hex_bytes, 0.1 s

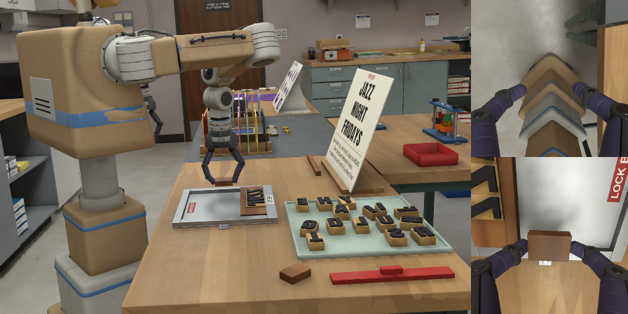R -58 413 1378, 0 100 0, -100 0 0, 45, tips 0 -32 146, 0 30 146. L -341 350 1743, 0 100 1, 99 0 -14, 56, tips 0 37 146, 0 -36 147. Base. Camera 467, -1 25 97, 100 6 0

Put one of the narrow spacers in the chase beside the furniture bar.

8027F888F800800800C128008008008008008008008008008008008008E5800800800800800800800800800
